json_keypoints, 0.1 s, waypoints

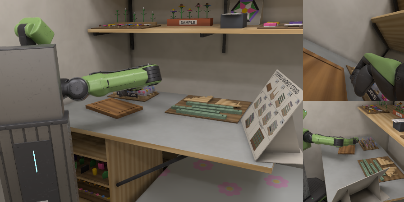R 553 -401 46, 49 18 -85, 80 28 52, 0, tips 21 44 80, 17 48 124, 6 44 74, -10 40 66. Base. Camera -1223 -232 559, 93 -19 -30, -21 -98 -3
{"arm": {"points": [493.2, -422.2, 148.4, 544.5, -403.9, 41.0, 560.6, -398.4, 51.5], "thumb": [21.0, 44.1, 80.2], "index": [17.3, 47.9, 124.2], "middle": [6.4, 43.5, 74.2], "ring": [-10.0, 39.8, 66.5]}, "base": [0.0, 0.0, 0.000]}

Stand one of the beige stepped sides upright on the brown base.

{"arm": {"points": [492.0, -421.8, 123.7, 544.1, -404.1, 16.6, 560.2, -398.8, 27.1], "thumb": [21.5, 44.5, 80.7], "index": [16.8, 48.5, 124.5], "middle": [6.4, 43.5, 74.1], "ring": [-10.0, 39.8, 66.4]}}
